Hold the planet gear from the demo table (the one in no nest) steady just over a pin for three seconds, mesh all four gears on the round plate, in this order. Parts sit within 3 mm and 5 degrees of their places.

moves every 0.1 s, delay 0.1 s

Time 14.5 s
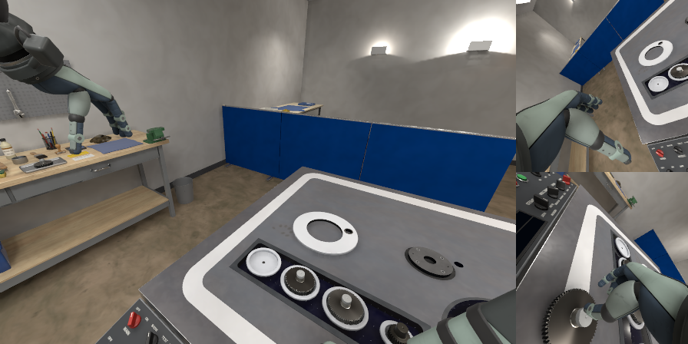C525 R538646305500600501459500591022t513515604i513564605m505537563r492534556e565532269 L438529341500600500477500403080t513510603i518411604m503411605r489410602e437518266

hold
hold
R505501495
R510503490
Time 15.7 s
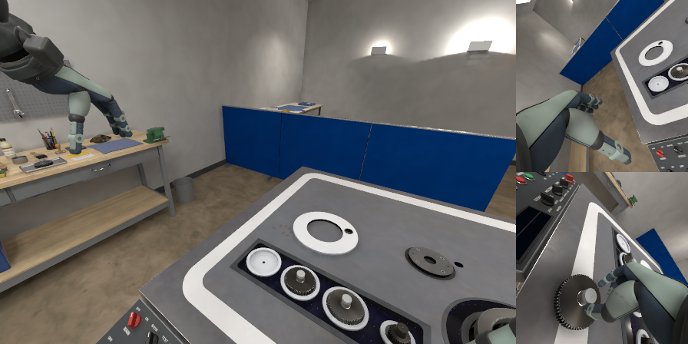C525 R542648301500600500459500591022t513515604i513564605m505537563r492534556e572533269 L438529341500600500477500403080t513510603i518411604m503411605r489410602e437518266

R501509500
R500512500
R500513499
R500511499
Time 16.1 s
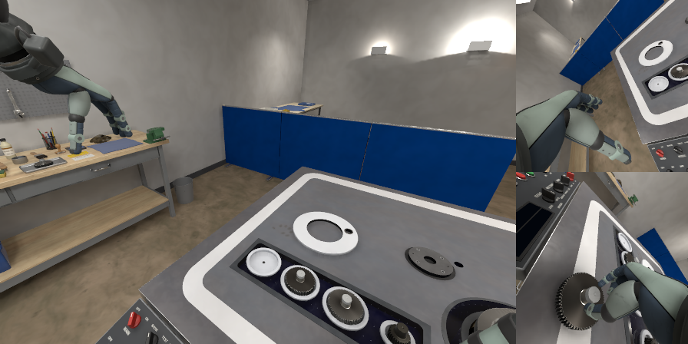C525 R542652301500600499459500591022t513515604i513564605m505537563r492534556e572537273 L438529341500600500477500403080t513510603i518411604m503411605r489410602e437518266

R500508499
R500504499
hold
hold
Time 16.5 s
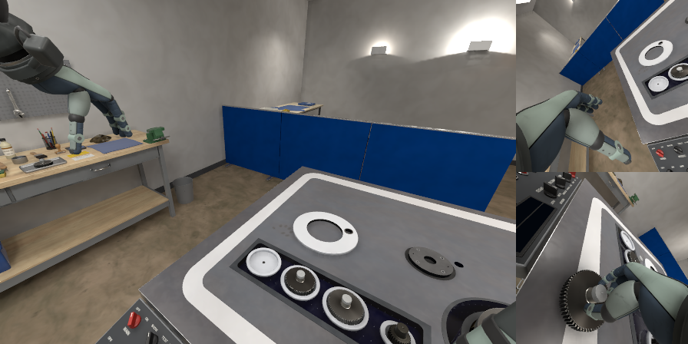C525 R542655301500600500459500591022t513515604i513564605m505537563r492534556e573540275 L438529341500600500477500403080t513510603i518411604m503411605r489410602e437518266

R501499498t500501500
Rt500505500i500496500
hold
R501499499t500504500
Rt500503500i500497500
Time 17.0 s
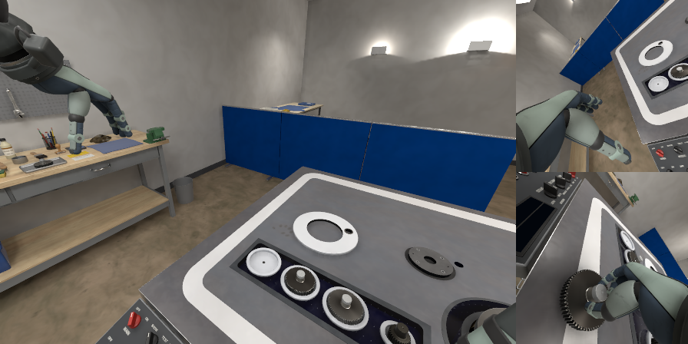C525 R542655301500600500459500591016t513520604i513560605m505537563r492534556e573539275 L438529341500600500477500403080t513510603i518411604m503411605r489410602e437518266

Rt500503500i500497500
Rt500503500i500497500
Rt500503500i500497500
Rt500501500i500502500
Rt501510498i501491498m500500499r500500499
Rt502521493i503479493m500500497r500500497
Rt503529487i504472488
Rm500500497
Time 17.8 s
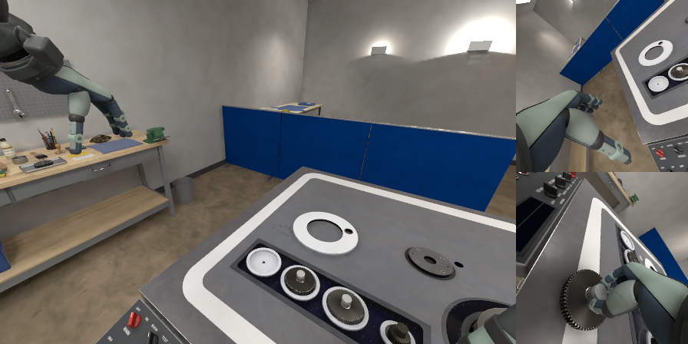C525 R543654301500600500459500591010t513525604i514557605m505537561r492534554e573539275 L438529341500600500477500403080t513510603i518411604m503411605r489410602e437518266

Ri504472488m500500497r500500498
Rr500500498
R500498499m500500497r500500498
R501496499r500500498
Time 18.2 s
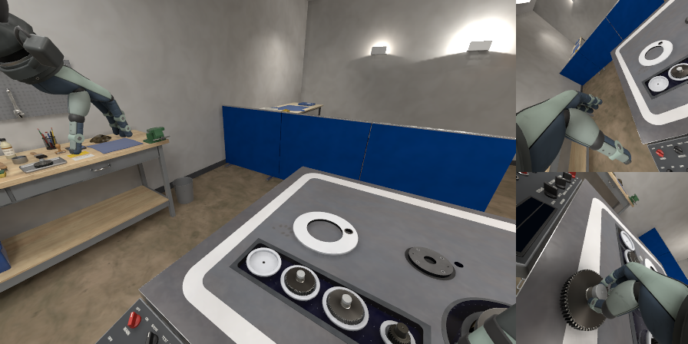C525 R542654301500600499459500591009t512525604i512556605m505537557r492534551e573539275 L438529341500600500477500403080t513510603i518411604m503411605r489410602e437518266

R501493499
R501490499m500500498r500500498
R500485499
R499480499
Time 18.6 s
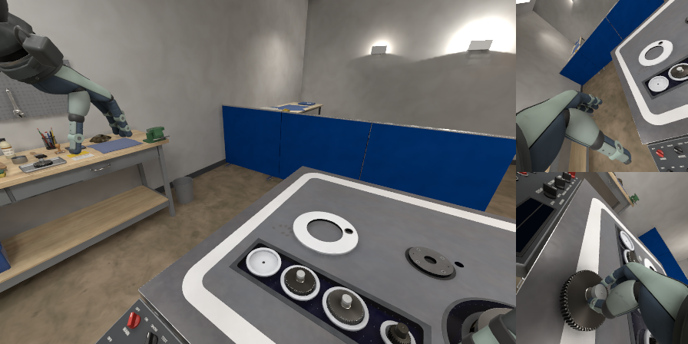C525 R543652300500600499459501591009t513525604i512556605m505537554r492534549e572537272 L438529341500600500477500403080t513510603i518411604m503411605r489410602e436518266

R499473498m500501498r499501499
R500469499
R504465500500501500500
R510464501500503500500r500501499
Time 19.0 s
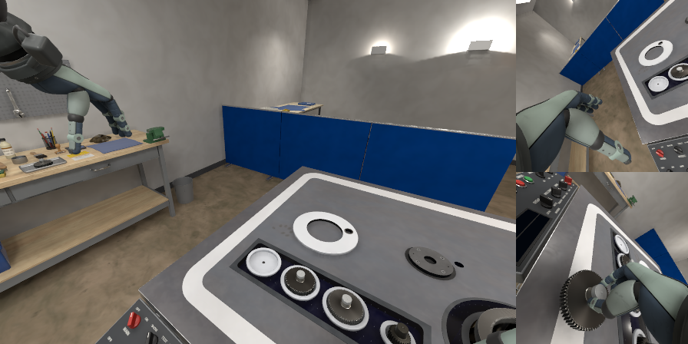C525 R543642300500600499459501591010t513525604i512556605m505538553r491535548e571527262 L438529341500600500477500403080t513510603i518411604m503411605r489410602e437518266

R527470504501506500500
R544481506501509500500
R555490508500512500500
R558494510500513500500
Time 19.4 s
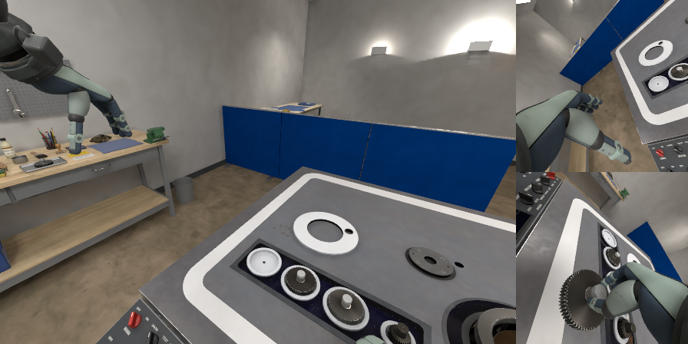C525 R558634303499600500471500596010t513525604i512556605m505538553r491536547e580524251 L438529341500600500477500403080t513510603i518411604m503411605r489410602e437518266

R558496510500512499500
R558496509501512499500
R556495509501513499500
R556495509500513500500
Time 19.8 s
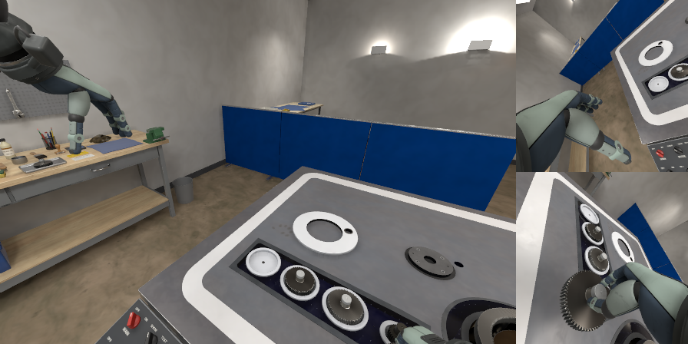C525 R582634308500600500488500599010t513525604i512556605m505538553r491536547e590526246 L438529341500600500477500403080t513510603i518411604m503411605r489410602e436518266

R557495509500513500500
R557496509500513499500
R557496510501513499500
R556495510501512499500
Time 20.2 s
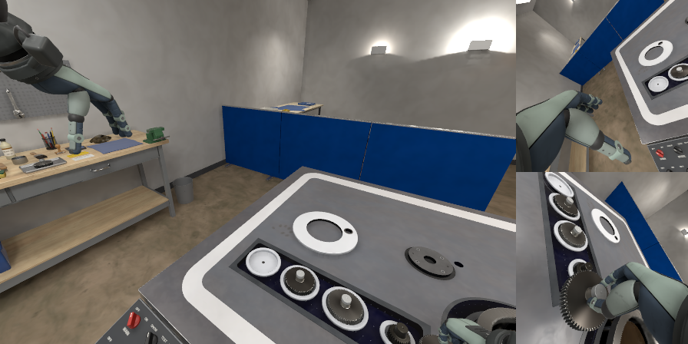C525 R606634312499600500507501600010t513525604i512556605m505538553r491536547e597530245 L438529341500600500477500403080t513510603i518411604m503411605r489410602e436518266

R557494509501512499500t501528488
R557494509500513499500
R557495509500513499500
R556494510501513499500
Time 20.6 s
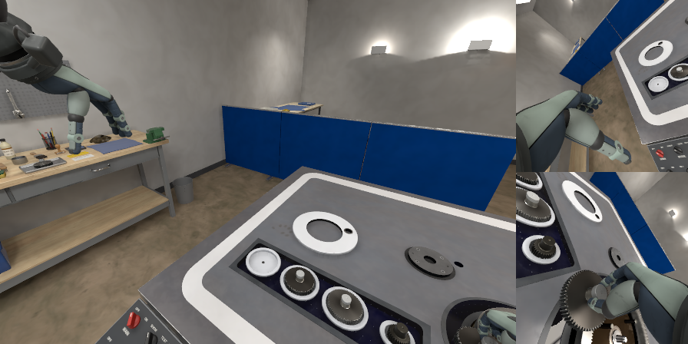C525 R630634316500600499524501597010t512525604i512556605m505538553r491536547e602536247 L438529341500600500477500403080t513510603i518411604m503411605r489410602e436518266

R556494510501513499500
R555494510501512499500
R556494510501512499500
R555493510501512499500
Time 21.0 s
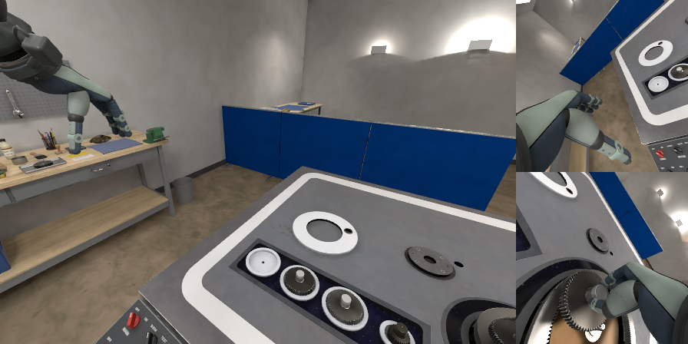C525 R653635320499600500541501591010t511525604i512556605m505538553r491536547e608546251 L438529341500600500477500403080t513510603i518411604m503411605r489410602e436517266

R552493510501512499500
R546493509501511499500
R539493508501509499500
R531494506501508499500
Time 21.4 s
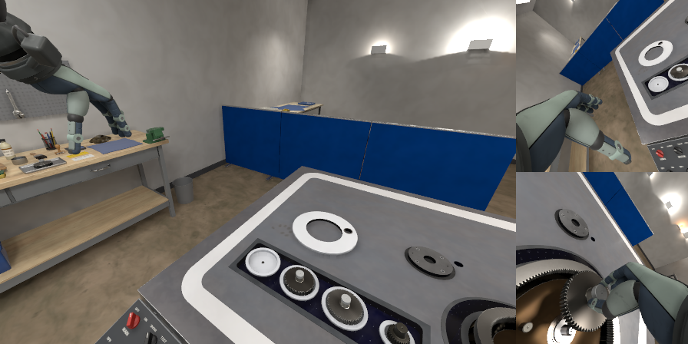C525 R674635324499600500555501584010t511525604i512556605m505538553r491536547e613559256 L438529341500600500477500403080t513510603i518411604m503411605r489410602e435517266

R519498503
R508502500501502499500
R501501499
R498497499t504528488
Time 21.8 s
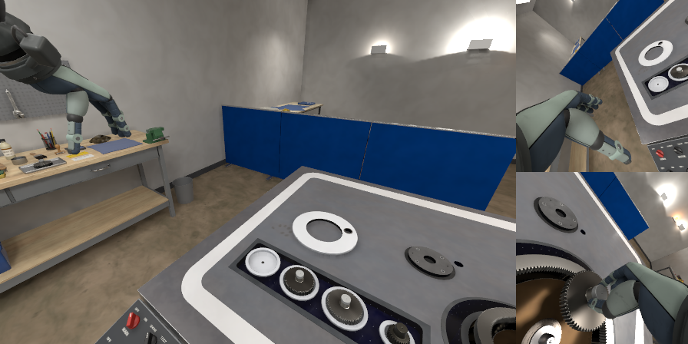C525 R679637325499600500559500581010t511525604i512556605m505538553r491536547e614566259 L437529341500600500477500403080t513510603i518411604m503411605r489410602e435517266

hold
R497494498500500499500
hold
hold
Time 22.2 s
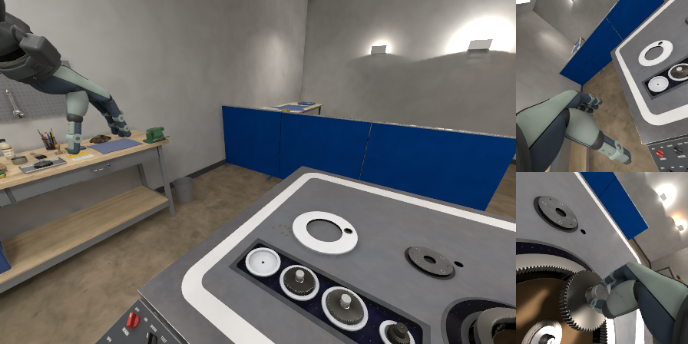C525 R679638325500600500559500581010t511525604i512556605m505538553r491536547e614566259 L437529341500600500477500403080t513510603i518411604m503411605r489410602e435517266

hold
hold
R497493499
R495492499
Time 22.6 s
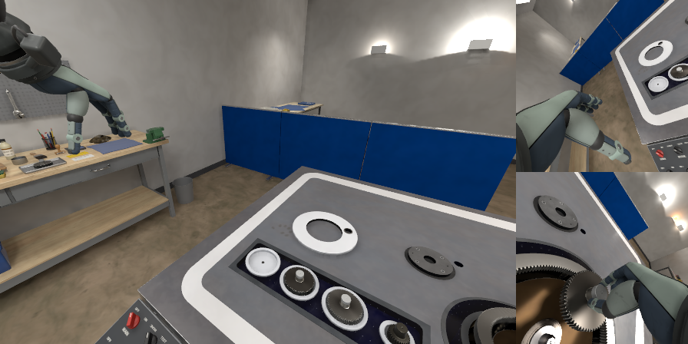C525 R679637325500600500559500581010t511525604i512556605m505538553r491536547e614566259 L437529341500600500477500403080t513510603i518411604m503411605r489410602e435517266

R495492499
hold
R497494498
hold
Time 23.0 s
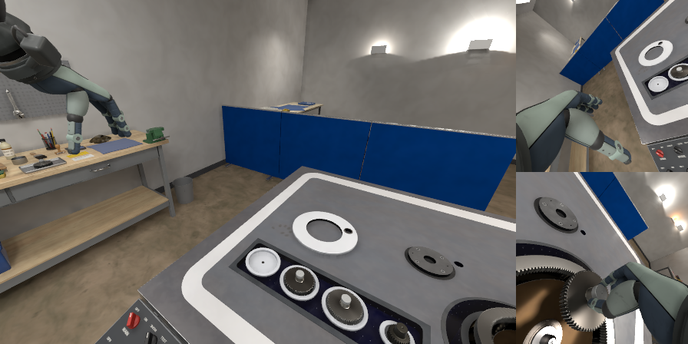C525 R679637326500600500559500581010t511525604i512556605m505538553r491536547e614565259 L437529341500600500477500403080t513510603i518411604m503411605r489410602e435517266

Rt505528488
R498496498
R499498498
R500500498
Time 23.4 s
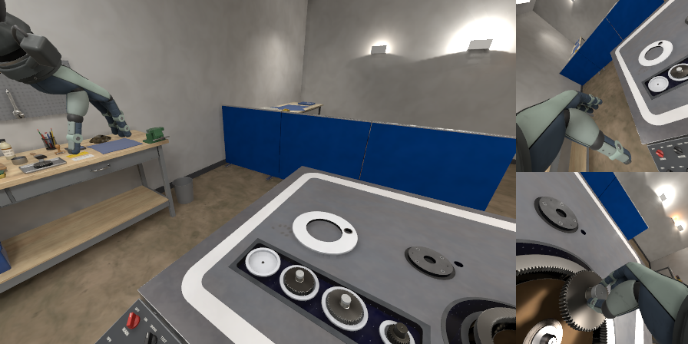C525 R679638325500600500559500581010t513524604i512556605m505538553r491536547e614565259 L437529341500600500477500403080t513510603i518411604m503411605r489410602e435518266

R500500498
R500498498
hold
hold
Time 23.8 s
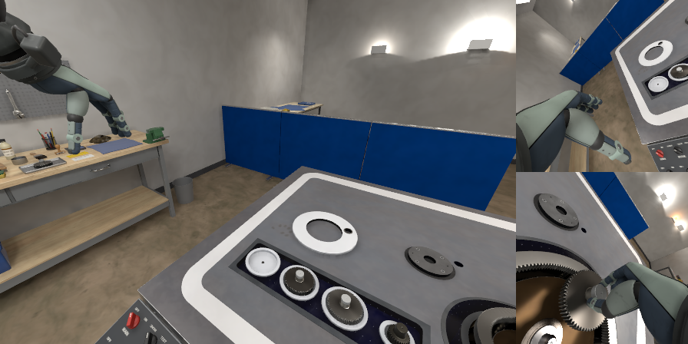C525 R680639325500600500559500581010t513524604i512556605m505538553r491536547e614567259 L437529341500600500477500403080t513510603i518411604m503411605r489410602e435517266

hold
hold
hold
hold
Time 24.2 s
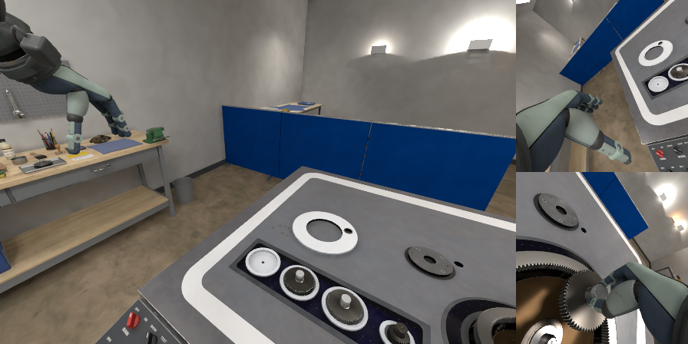C525 R680639325500600500559500581010t513524604i512556605m505538553r491536547e615567259 L437529341500600500477500403080t513510603i518411604m503411605r489410602e435517266

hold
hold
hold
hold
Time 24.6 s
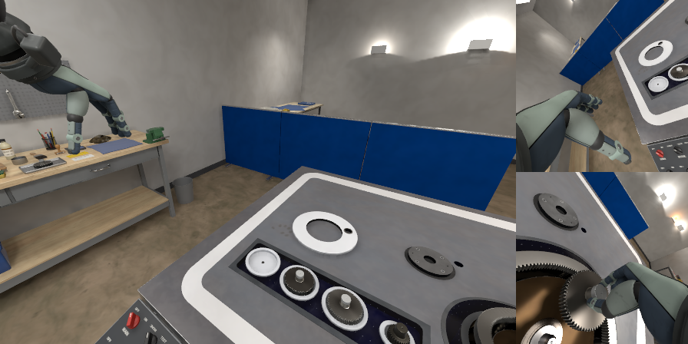C525 R680639325500600500559500581010t513524604i512556605m505538553r491536547e615567259 L437529341500600500477500403080t513510603i518411604m503411605r489410602e435517266

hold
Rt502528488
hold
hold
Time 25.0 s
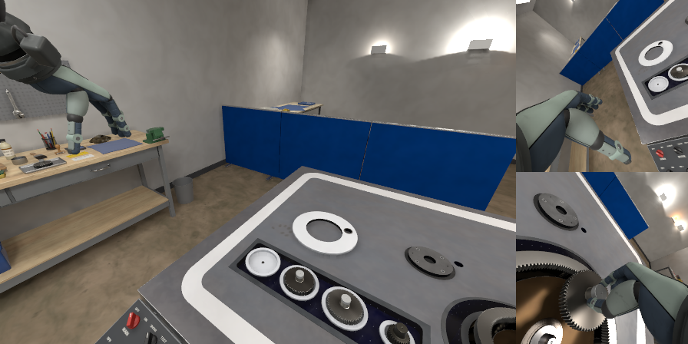C525 R680639325500600500559500581010t513525604i512556605m505538553r491536547e615567259 L437529341500600500477500403080t513510603i518411604m503411605r489410602e435517266

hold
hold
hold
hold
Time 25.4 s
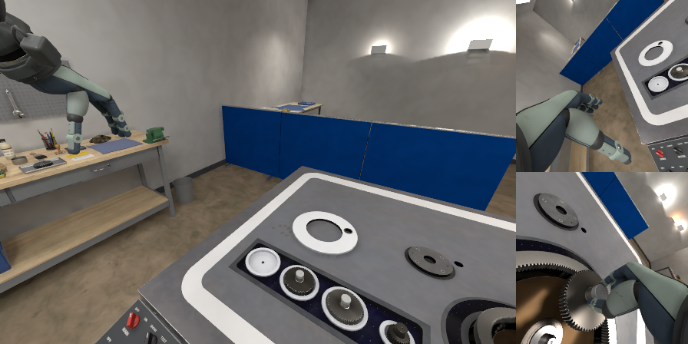C525 R680639325500600500559500581010t512525604i512556605m505538553r491536547e615567259 L437529341500600500477500403080t513510603i518411604m503411605r489410602e435517266

hold
hold
hold
hold
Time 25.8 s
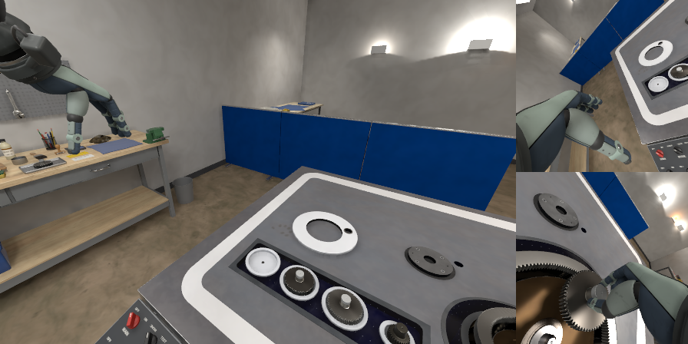C525 R680639325500600500559500581010t512525604i512556605m505538553r491536547e615567259 L437529341500600500477500403080t513510603i518411604m503411605r489410602e435517266

hold
hold
hold
hold
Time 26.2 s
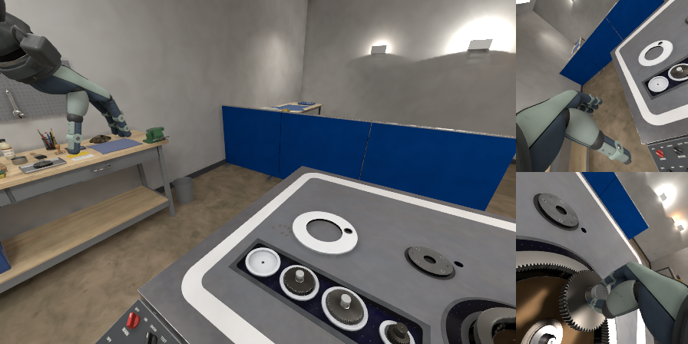C525 R680639325500600500559500581010t512525604i512556605m505538553r491536547e615567259 L437529341500600500477500403080t513510603i518411604m503411605r489410602e435517266

hold
hold
hold
hold
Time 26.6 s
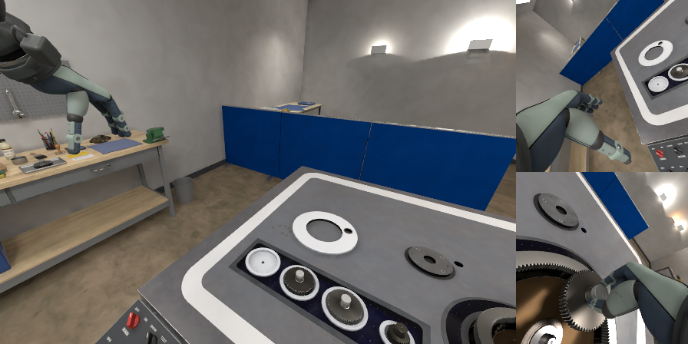C525 R680639325500600500559500581010t512525604i512556605m505538553r491536547e615567259 L437529341500600500477500403080t513510603i518411604m503411605r489410602e435517266

hold
hold
hold
hold
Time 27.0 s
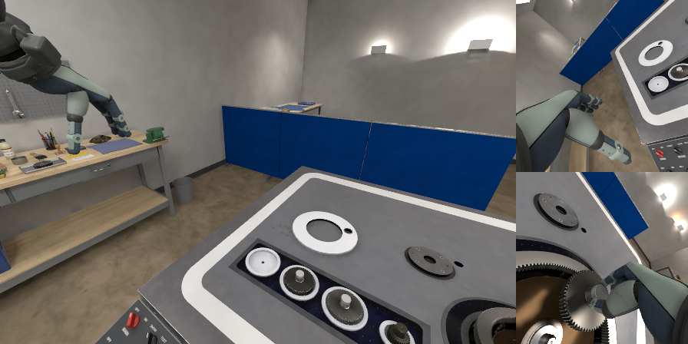C525 R680639325500600500559500581010t512525604i512556605m505538553r491536547e615567259 L437529341500600500477500403080t513510603i518411604m503411605r489410602e435517266

hold
hold
hold
hold
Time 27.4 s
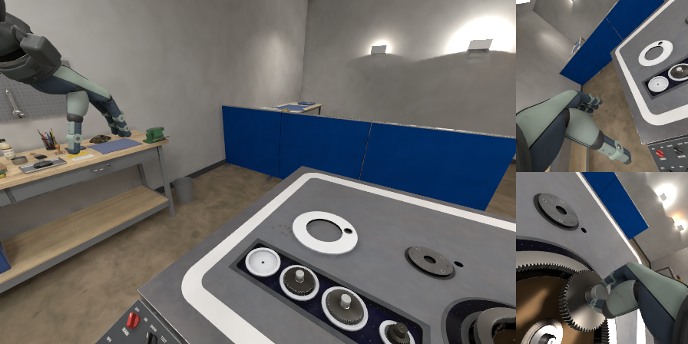C525 R680639325500600500559500581010t512525604i512556605m505538553r491536547e615567259 L437529341500600500477500403080t513510603i518411604m503411605r489410602e435517266

hold
R498495498
R498497498
R498499498
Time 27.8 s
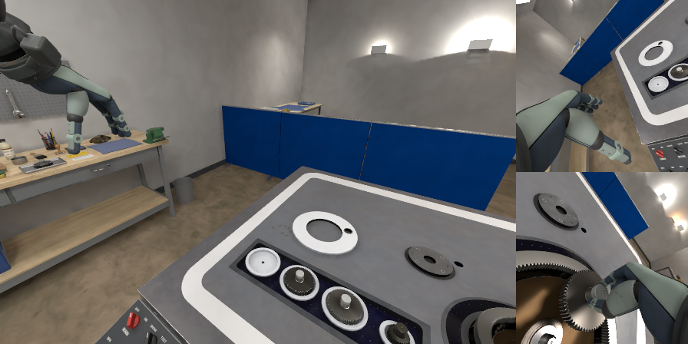C525 R680640325500600500559500581010t512525604i512556605m505538553r491536547e615567259 L437529341500600500477500403080t513510603i518411604m503411605r489410602e435517266

R498500499
R498500499
R498500499
R498499499
